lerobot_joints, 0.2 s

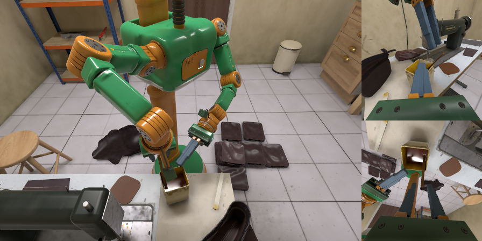R joints -30 125 10 94 -46 82 33, 277 -309 184, -30 17 -94, -46 -89 -2, 30. L joints 36 -2 -75 79 -109 15 -37, 311 -258 135, 14 -97 -20, -99 -15 1, 0. Torso joints 731. Camera 554 -475 647, -52 48 -71, 70 72 -3
{"right_j1.pos": -29.8, "right_j2.pos": 125.3, "right_j3.pos": 9.7, "right_j4.pos": 93.6, "right_j5.pos": -46.0, "right_j6.pos": 82.4, "right_j7.pos": 33.4, "right_grip.pos": 37, "left_j1.pos": 36.2, "left_j2.pos": -1.9, "left_j3.pos": -74.9, "left_j4.pos": 78.6, "left_j5.pos": -108.7, "left_j6.pos": 15.5, "left_j7.pos": -37.2, "left_grip.pos": 0, "t1.pos": 731.0}

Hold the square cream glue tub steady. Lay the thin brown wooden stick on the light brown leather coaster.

{"right_j1.pos": -29.6, "right_j2.pos": 125.2, "right_j3.pos": 9.6, "right_j4.pos": 94.0, "right_j5.pos": -46.0, "right_j6.pos": 82.3, "right_j7.pos": 33.6, "right_grip.pos": 37, "left_j1.pos": 36.1, "left_j2.pos": -1.8, "left_j3.pos": -74.8, "left_j4.pos": 78.7, "left_j5.pos": -108.9, "left_j6.pos": 15.5, "left_j7.pos": -37.1, "left_grip.pos": 1, "t1.pos": 731.0}
